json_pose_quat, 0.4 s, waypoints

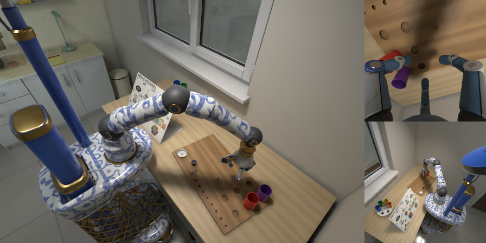R 446 -414 877, 0 0 -100, 83 55 0, 63, tips 0 -39 142, 34 20 141, -34 20 141. Base. Camera -59 -617 1675, 45 55 -70, 78 -63 0
{"arm": {"position": [0.446, -0.414, 0.877], "rotation": [0.001, -0.472, -0.881, -0.001], "gripper": 0.063, "thumb": [0.000, -0.039, 0.142], "index": [0.034, 0.020, 0.141], "middle": [-0.034, 0.020, 0.141]}, "base": [0.000, 0.000, 0.000]}

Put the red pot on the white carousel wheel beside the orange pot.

{"arm": {"position": [0.418, -0.534, 0.847], "rotation": [-0.003, -0.599, -0.801, -0.001], "middle": [-0.035, 0.020, 0.141]}}
